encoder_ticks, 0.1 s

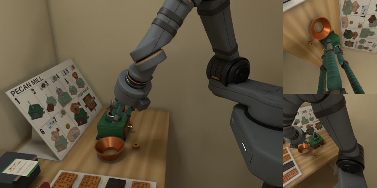R joints 38 -73 20 125 -64 46 -42, 540 -25 158, 39 -34 -85, 89 36 26, 34. Torso joints 808. Camera 361 590 544, 14 -90 -42, -99 -16 0
2475,1215,2281,3468,1314,2572,1572,34,808

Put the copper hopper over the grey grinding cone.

2409,1176,2362,3439,1300,2636,1707,34,808
